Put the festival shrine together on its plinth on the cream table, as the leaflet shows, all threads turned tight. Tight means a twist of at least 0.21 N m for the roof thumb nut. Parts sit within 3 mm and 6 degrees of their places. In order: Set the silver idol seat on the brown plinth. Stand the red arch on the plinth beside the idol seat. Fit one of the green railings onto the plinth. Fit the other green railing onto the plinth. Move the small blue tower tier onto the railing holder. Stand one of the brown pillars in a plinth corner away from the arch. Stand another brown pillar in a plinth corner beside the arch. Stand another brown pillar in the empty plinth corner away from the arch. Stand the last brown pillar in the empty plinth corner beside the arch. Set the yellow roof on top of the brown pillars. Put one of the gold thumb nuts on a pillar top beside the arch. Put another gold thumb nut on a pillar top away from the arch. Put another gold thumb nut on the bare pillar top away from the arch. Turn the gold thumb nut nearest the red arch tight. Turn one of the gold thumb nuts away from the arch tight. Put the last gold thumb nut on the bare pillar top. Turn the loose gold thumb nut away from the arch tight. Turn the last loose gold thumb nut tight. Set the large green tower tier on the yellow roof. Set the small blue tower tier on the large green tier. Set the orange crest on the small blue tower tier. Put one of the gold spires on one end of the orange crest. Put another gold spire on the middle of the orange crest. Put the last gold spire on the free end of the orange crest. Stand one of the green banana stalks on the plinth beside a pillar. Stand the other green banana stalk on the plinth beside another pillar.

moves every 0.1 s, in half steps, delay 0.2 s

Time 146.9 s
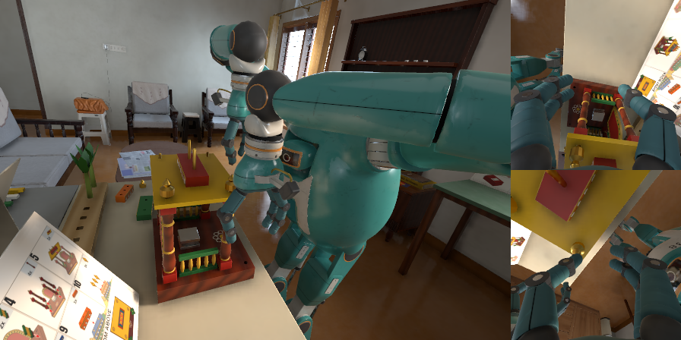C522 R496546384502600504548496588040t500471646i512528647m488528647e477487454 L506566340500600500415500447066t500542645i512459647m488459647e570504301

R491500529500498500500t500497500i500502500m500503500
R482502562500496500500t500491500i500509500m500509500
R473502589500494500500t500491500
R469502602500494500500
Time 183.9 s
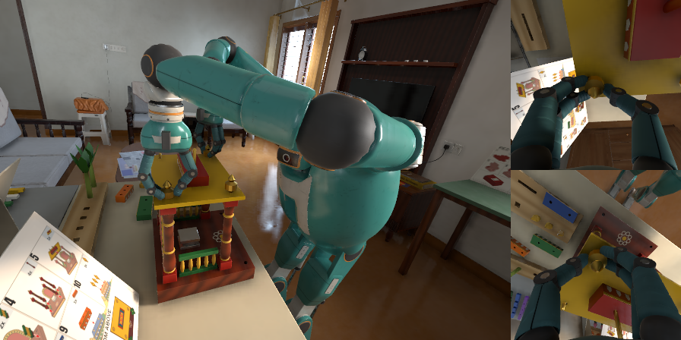C522 R471562430501600500575500433016t500482645i512512645m488519647e472485502 L462561360500600500599501514016t500517644i512480647m488487645e525514322

R495500495500518502500t500523489i500491496 L499500508502520500500
hold
hold
R495498493t500517492i500494497m500483494 L500500510500502498500t500484493i500520492m500507497
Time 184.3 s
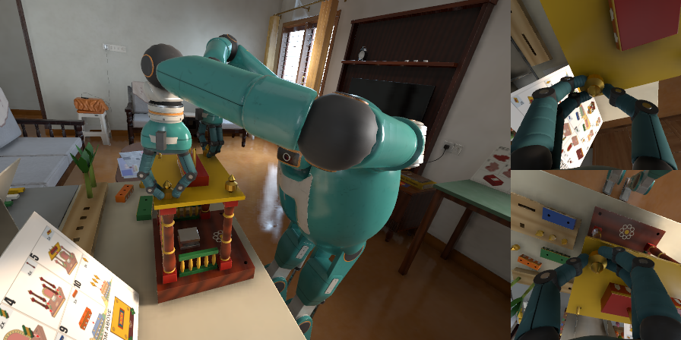C522 R472562430500600501567500426016t500482645i512511645m488519647e473483501 L462561360499600500600501504015t500517644i512480647m488489645e526514322

R495496493t500506498i500498499m500494498 L500498510t500495498i500507498m500502499
Rt500499500i500501500m500501500 Lt500501500i500499500m500499500
R495492493t500498500i500502500m500502500 L500492510t500502500i500498500m500498500
R495472495t500497500i500504500m500503500 L498474510t500503500i500498500m500497500
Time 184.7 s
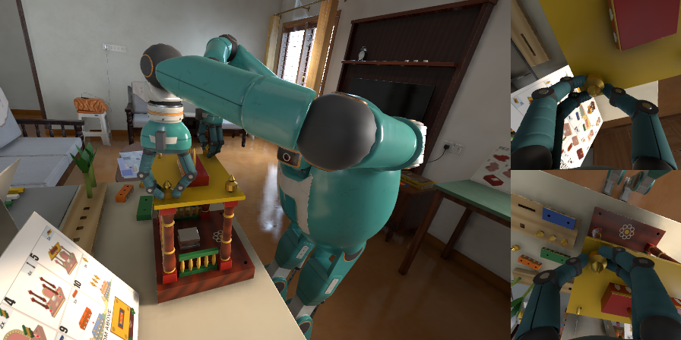C522 R472562430501600501567500426018t500481645i512511645m488520647e473483501 L462561360500600499600500504018t500518644i512478647m488487646e526514322

R492448497498500500500t500497500i500505500m500504500 L498452510502498500500t500504500i500497500m500497500
R484432510500486500500t500489500i500515500m500511500 L501446506500482500500t500514500i500490499m500485499
R470434523500470500500t500484500i500521501m500515500 L502452500500464500500t500511500i500492499m500485500
R447466542500456500500m500512500 L502464500500444500500t500509501
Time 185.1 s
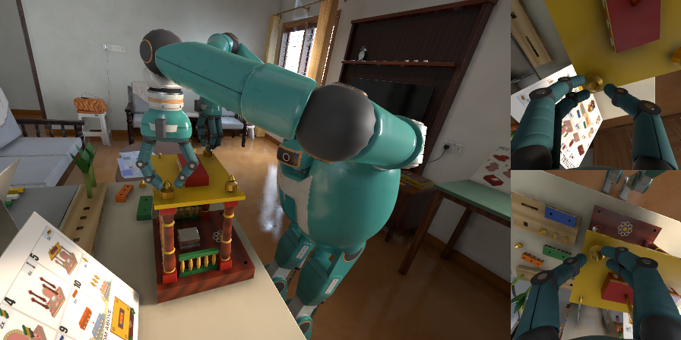C522 R470553430500600500570500428029t500476646i512518645m488525647e475481503 L462553361500600500600500508028t500523645i512474647m488482646e525510324

R424506558500448500500 L504472503500430500500m500495501
R416532565500444500500 L510480504498424500500
R417540563500444500500e495536542 L513480504500424500500
R421542560502444500500 L515482505500424500500
